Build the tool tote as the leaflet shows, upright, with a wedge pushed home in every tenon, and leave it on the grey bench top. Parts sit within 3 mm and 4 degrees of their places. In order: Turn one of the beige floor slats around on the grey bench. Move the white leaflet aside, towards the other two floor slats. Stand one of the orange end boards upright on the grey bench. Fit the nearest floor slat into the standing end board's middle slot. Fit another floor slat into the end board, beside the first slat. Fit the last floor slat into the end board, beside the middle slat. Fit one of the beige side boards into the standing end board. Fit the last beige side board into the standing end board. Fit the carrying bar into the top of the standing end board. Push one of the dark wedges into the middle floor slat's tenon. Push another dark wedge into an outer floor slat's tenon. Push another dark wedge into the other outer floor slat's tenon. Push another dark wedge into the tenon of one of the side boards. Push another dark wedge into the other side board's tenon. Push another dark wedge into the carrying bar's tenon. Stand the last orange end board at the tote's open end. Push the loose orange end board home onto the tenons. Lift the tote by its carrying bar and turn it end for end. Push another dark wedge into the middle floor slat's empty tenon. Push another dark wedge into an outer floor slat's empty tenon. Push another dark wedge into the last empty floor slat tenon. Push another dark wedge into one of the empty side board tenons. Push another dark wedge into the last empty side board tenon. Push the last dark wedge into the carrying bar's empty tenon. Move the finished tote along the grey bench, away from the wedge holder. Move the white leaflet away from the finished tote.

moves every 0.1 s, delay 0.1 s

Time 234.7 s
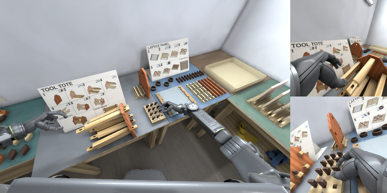C550 R529651349413541472472505596008t513525605i513554605m506536562r492534555l482533550e591604273 L408606304574566513503515401039t513487604i520435606m505435605r492466555l482467550e378547211

hold
Rt500506499i501496500
hold
Rt500506500i501496500
Rt500504500i500496500
Rt500503500i500496500
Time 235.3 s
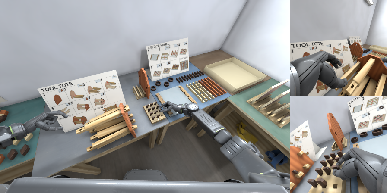C550 R529651349413541472472505596000t513531604i514550605m506536562r492534555l482533550e591604273 L408606304574566513503515401039t513487604i520435606m505435605r492466555l482467550e378547211

Rt500504500i500496500
Rt500502499i500498499
Rt500507497i501494497m500500498r500500499l500500499
Ri501493497m500500497r500500497l500500498
hold
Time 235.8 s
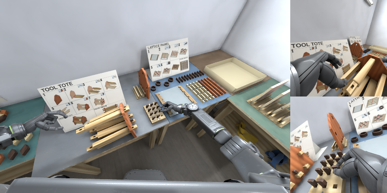C550 R529651349413541472472505596000t513532604i513548605m506537561r492534554l482533549e591604273 L408606304574566513503515401039t513487604i520435606m505435605r492466555l482467550e378547211

Rm500500497l501500498
Rt501504499i501497499m500500497r500500498l501500498
hold
Rm500500498r500501498l500501499
Rt500504499
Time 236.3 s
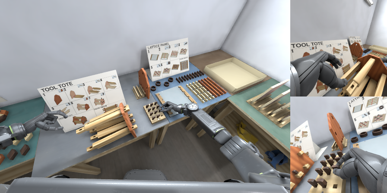C550 R529651349413541472472505596000t513532604i514548605m506537557r492534551l482533546e591604273 L408606304574566513503515401039t513487604i520435606m505435605r492466555l482467550e378547211

hold
Ri500496499l501499499
hold
hold
Rl500499500
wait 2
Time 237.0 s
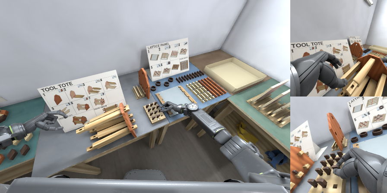C550 R529651349413541472472505596000t513532604i513548605m506537556r492535550l482532545e591604273 L408606304574566513503515401039t513487604i520435606m505435605r492466555l482467550e378547211

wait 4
R501491499
R501483499
R499476498e515491499
R496473497501500501500e516490499
R491472497503500501500
R486473495504500501500
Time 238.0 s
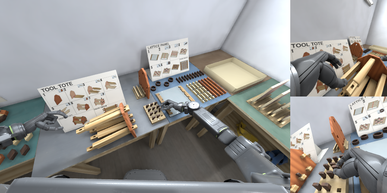C550 R528644349413541472472504596000t513532604i513548605m506537556r492535550l482532545e596601272 L408606304574566513503515401039t513487604i520435606m505435605r492466555l482467550e378547211

R482473494505500500500
R478473493505500500500
R472469492506500500500
R465465491508499500500
R456466488510499500500
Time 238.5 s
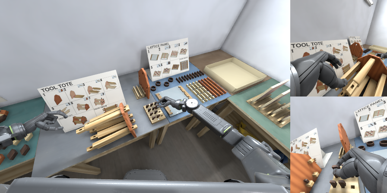C550 R521634347413543475472498596000t513532604i513548605m506537556r492535550l482532545e599599272 L408606304574566513503515401039t513487604i520435606m505435605r492466555l482467550e378547211

R448473486511500501500
R443489485511500501500e485504512
R442506484511500501500e475513510
R444523485511500501500e465523503
R448533485511500501500e457532493
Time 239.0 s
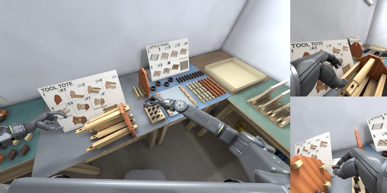C550 R498627342413546482471483594000t513532604i513548605m506537556r492535550l482532545e593601276 L408606304574566513503515401039t513487604i520435606m505435605r492466555l482467550e378547211

R454535486509500500500e454533487
R460531486507501500500e457529485
R467523488505501500500e465520489
R473516489
R483509493
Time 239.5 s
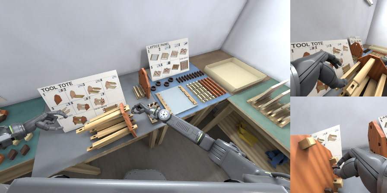C550 R482638337413547487472473592000t513532604i513548605m506537556r492535550l482532545e579611272 L408606304574566513503515401039t513487604i520435606m505435605r492466555l482467550e378547211

hold
hold
hold
R501499499
hold
hold
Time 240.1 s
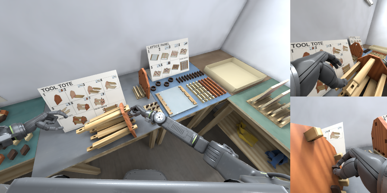C550 R477641336413547488472472592000t513532604i513548605m506537556r492535550l482532545e575612271 L408606304574566513503515401039t513487604i520435606m505435605r492466555l482467550e378547211

R501500498501499499500
R501502498502498498500
R501503498
R501503499
R501502499501499500500
R502502498
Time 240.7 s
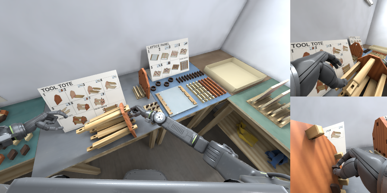C550 R477642336414549487470471591000t513532604i513548605m506537556r492535550l482532545e575613271 L408606304574566513503515401039t513487604i520435606m505435605r492466555l482467550e378547211

hold
R502501497
R502500497
R502500497
R501501499497501499500
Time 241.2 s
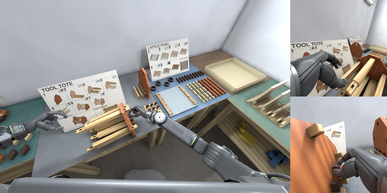C550 R477642335414549487469471591000t513532604i513548605m506537556r492535550l482532545e575613270 L408606304574566513503515401039t513487604i520435606m505435605r492466555l482467550e378547211

R500501501494501498500
R499501504489501495500e513477533
R498501506485502494500e511473537
R499502508482502493500e503480529
R499503508482503493500e495490517
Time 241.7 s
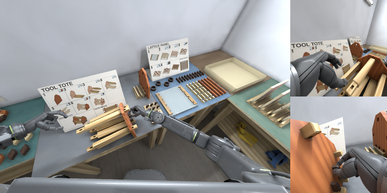C550 R477643336416551483470481593000t512532604i513548605m506537556r492535550l482532545e578608277 L408606304574566513503515401039t513487604i520435606m505435605r492466555l482467550e378547211

R499502506486502494500e493497507
Re494500503
R501500502497501498500
hold
hold
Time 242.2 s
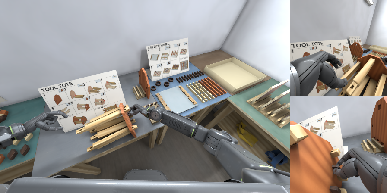C550 R476644338419554476471500596000t513532604i513548605m506537556r492535550l482532545e577606281 L408606304574566513503515401039t513487604i520435606m505435605r492466555l482467550e378547211

hold
Rm500500506r500499505l500501504
R500499499500501499500t501509497i502491497m500500503r500500503l500501503
R500499499500501498500t501514495i502486495m500500499r500501499l500501500
R500499499499501498500m500500497r500500498
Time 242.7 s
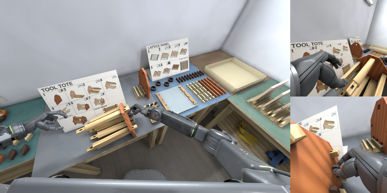C550 R476644338419554476472500596000t513532604i514548605m506536560r492534554l482533548e576606281 L408606304574566513503515401039t513487604i520435606m505435605r492466555l482467550e378547211

R500500499499500498500m500500497r500500498
R500500499499500498500t502513495m500500497r500500498l501501498
R500500499500501497500
R500499498499501497500m500500498r500500498l500501498
R500499498m500501498r500500498l500500498
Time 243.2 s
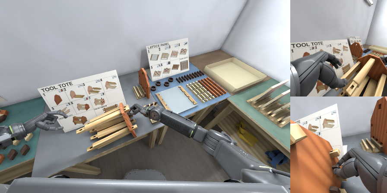C550 R476645338421557476472502596000t512533604i513547605m506537555r492535550l482534545e575607280 L408606304574566513503515401039t513487604i520435606m505435605r492466555l482467550e378547211

R500499499499501498500
R500501499500500498500
R501503499500500498500m500500499r500501499l500501499
R501507499
R502510499
